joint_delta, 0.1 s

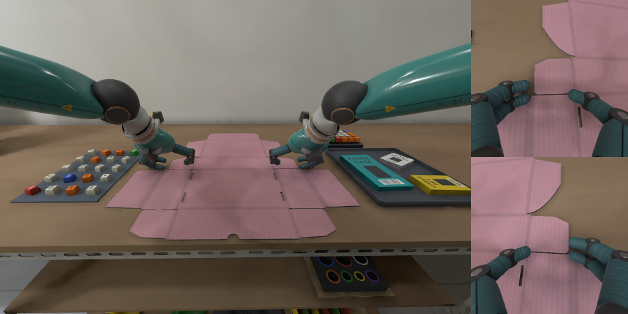R joints 76 44 -85 77 -126 42 -27, 638 -151 18, 55 15 -82, 11 -99 -10, 55, tips 0 -36 134, 12 35 135, -12 37 136. L joints 75 47 -84 79 -126 43 -26, 633 171 19, 55 -13 -82, -7 -99 11, 55, tips 0 36 134, 12 -35 136, -12 -37 135. Torso joints 486. Base. Head 0 28. Camera 199 0 271, 88 0 -47, 0 -100 0

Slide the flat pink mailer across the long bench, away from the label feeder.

R496514502555482530536499t500499500i500500500m500498500 L490532502562481518529501t500500500i500500500m500500500 B500500500
